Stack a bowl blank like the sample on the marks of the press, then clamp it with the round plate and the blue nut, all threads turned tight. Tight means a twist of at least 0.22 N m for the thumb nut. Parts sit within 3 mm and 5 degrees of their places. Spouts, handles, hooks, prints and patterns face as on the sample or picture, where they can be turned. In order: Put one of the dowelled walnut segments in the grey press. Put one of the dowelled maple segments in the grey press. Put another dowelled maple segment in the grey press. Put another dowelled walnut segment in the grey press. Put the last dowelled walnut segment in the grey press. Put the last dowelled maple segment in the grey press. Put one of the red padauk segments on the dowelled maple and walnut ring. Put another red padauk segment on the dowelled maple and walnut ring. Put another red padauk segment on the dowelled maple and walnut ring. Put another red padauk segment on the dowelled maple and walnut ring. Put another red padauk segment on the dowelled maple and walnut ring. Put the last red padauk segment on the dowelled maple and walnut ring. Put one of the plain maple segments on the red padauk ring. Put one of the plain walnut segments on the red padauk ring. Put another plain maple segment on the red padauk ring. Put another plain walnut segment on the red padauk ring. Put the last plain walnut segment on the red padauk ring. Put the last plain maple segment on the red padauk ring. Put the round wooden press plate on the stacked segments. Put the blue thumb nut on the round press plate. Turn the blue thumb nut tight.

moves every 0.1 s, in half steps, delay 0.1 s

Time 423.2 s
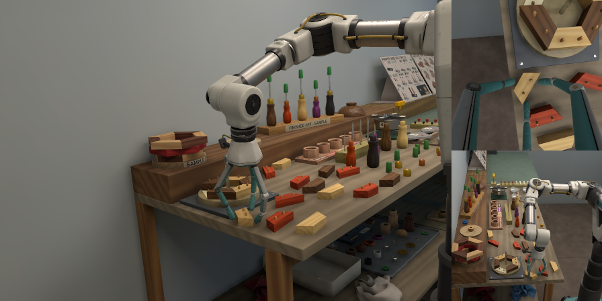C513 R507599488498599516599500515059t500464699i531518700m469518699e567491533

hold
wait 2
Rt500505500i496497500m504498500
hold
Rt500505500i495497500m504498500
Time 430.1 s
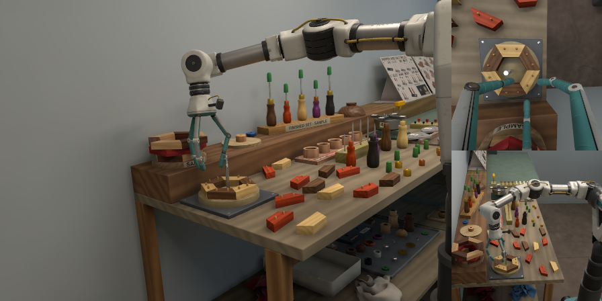C513 R485571534501599486403498478059t500462700i530517699m470518699e573490539

R596410588510510504500
R600464592512510504500
R602520594512510504500
R602566594512510504500
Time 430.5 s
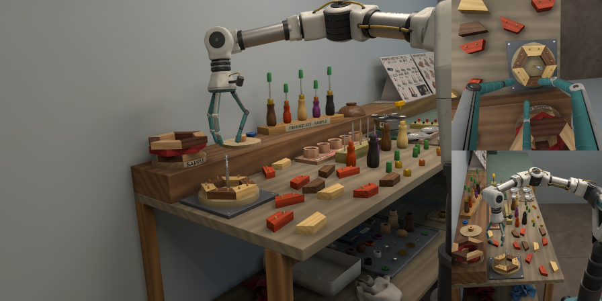C513 R500563550498600492402497483059t500464700i531518699m469518700e591481551

R602584594512510504500
R600592592512512504500
R598592590512512504500
R594592586512510504500
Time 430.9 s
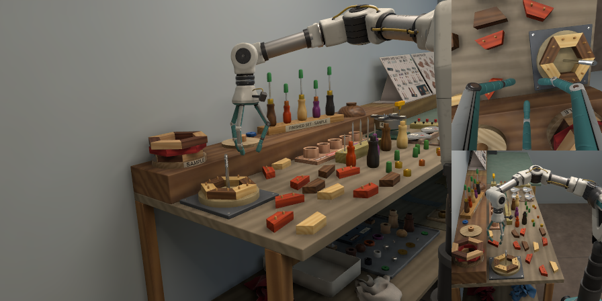C513 R516577566495600499401495489059t500464700i531518699m469518700e607486560

R585586579512508502500
R571572565510508502500
R555554547508506502500e540518513
R532532527
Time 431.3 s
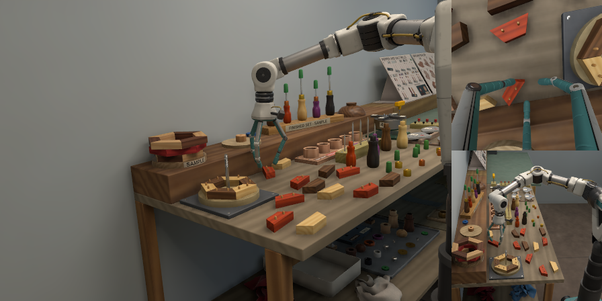C513 R529591579494600505400494493059t500464700i531518699m469518700e617490563

hold
R504502502
hold
hold
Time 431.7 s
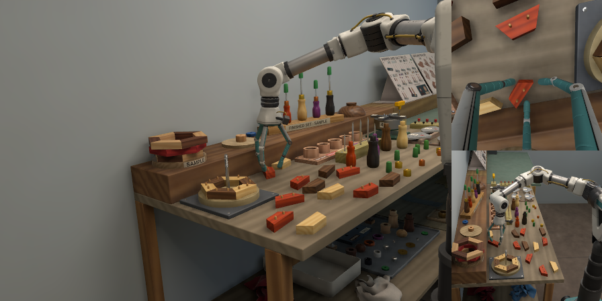C513 R531593581493600506400494494059t500464700i531518699m469518700e619490564

hold
R498514496
R496530496
R496542496
R500542498
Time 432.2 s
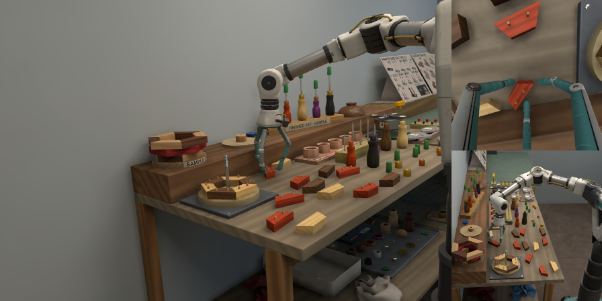C513 R530597580494600506400494494059t500464700i531518699m469518700e617492564

R516528498
R530512499
R528488500
R514466500502500500500
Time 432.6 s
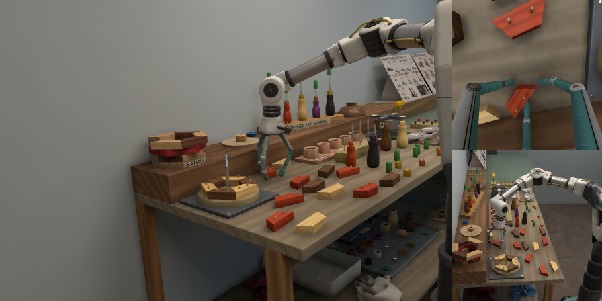C513 R533600581493600506400494494059t500464700i531518699m469518700e620494564

R500452504504502496500
R494448512510502494500
R492460520514502492500
R492476528516500492500
